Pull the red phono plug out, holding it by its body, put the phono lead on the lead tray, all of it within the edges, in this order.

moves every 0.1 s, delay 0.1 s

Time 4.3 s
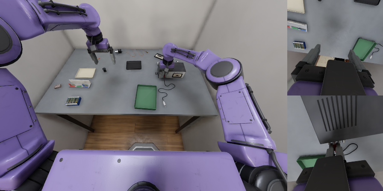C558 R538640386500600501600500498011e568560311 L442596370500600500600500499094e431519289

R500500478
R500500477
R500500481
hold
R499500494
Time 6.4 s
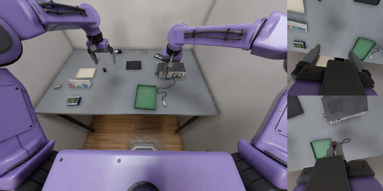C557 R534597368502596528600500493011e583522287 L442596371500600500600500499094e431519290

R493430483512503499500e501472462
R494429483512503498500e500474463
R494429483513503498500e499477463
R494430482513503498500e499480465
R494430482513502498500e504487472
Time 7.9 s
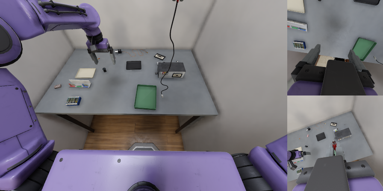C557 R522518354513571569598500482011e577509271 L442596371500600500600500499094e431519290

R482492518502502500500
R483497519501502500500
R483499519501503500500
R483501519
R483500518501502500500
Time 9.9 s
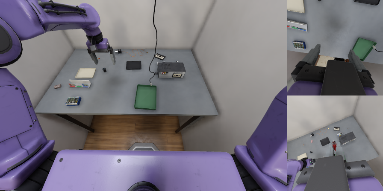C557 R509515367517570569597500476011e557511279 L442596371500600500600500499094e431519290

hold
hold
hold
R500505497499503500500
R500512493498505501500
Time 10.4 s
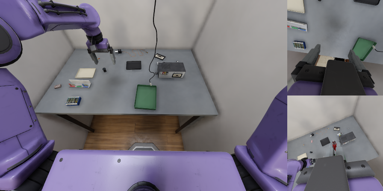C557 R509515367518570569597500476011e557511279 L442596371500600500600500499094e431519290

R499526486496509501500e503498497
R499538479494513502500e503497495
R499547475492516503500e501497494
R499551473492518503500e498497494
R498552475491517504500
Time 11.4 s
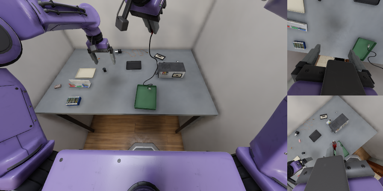C557 R508548353531582548584500445011e558510277 L442596371500600500600500499094e431519290

R494552501492502505500e504511518 L500500500
R493552504492500505500e504513520
R493552506493499505500e504515522
R493552506493498505500e504517522
R493552507493499505500e503518522
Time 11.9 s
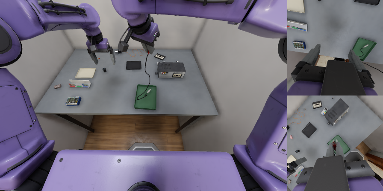C557 R505569354526589538583499444011e559515285 L442596371500600500600500499094e431519290

R493552507493499506500e501519522
R493552507493500506500e500520522
R492552507493500505500e499522522
R492552507493501505500e497524523
R492552506492502505500e496525522
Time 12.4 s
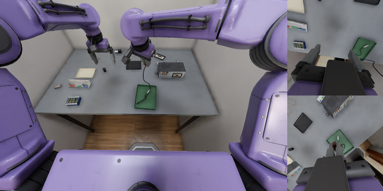C557 R502590357520594529583500444011e558523294 L442596371500600500600500499094e431519290

R492551506493503506500e495526521
R492551506493504506500e495527520
R492551506493504506500e494528519
R493551506493505506500e494530519
R493551505493506506500e494531518
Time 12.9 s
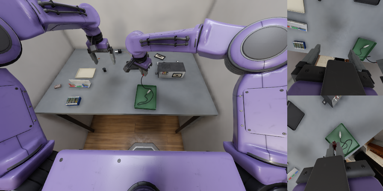C557 R499610359514597518580500440011e556534302 L442596371500600500600500499094e431519290

R494551505494507506500e495532517
R495551504494508506500
R495551503494508506500
R496551502494509506500
R497550502494509506500
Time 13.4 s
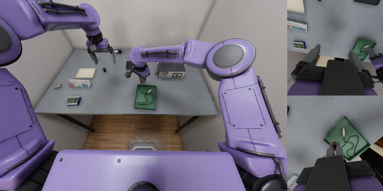C557 R497630361508599508574500433011e553547308 L442596371500600500600500499094e431519290

R497545502495510506500e498532510
R498538502496509505500
R499527501497508504500
R500518500498505503500
R500510500
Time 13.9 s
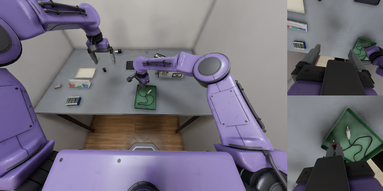C558 R496646362501600500565500424011e552557311 L442596371500600500600500499094e431519290

hold
hold
hold
hold
R500504500
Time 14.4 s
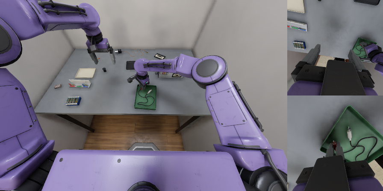C557 R496648362500600500564500423011e552558311 L442596371500600500600500499094e431519290

R500509500
R500512500
R500511500500500500512
R500508500
hold
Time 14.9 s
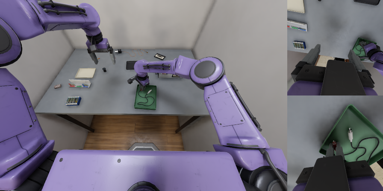C558 R496651362500600500564500423023e552560311 L442596371500600500600500499094e431519290

hold
hold
hold
hold
hold
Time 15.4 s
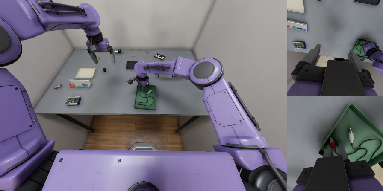C557 R496652362500600500564500423023e551560311 L442596371500600500600500499094e431519290

hold
R500494499
R500486499
R501472498e507484498
R501459497e510477496
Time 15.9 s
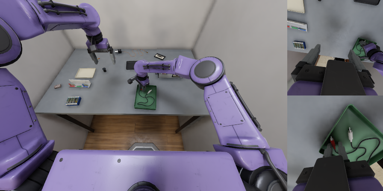C558 R496649362500600500564500423023e552558311 L442596371500600500600500499094e431519290

R503447494e513468493
R505440490e516463490
R509438484e520459486
R510440480e521459484
R510451480e519466485
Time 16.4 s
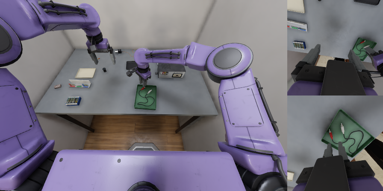C558 R498627358500600500564501423023e559543307 L442596371500600500600500499094e431519290

R509464482e515474487
R506480488e510486492
hold
hold
R500499499
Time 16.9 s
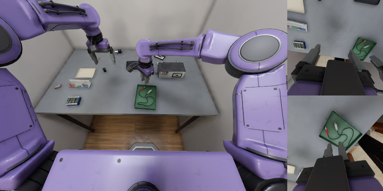C557 R500617353500600500564500423023e563537304 L442596371500600500600500499094e431519290

hold
hold
hold
hold
hold
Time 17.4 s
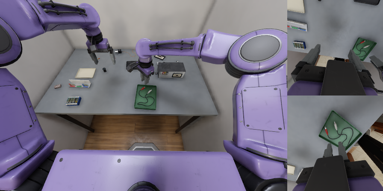C557 R500617353500600500564500423023e563537304 L442596371500600500600500499094e431519290

hold
hold
hold
hold
hold
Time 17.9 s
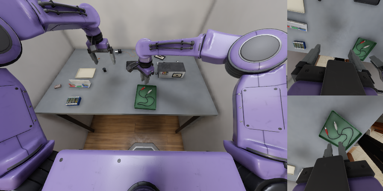C557 R500617353500600500564500423023e563537303 L442596371500600500600500499094e431519290

done
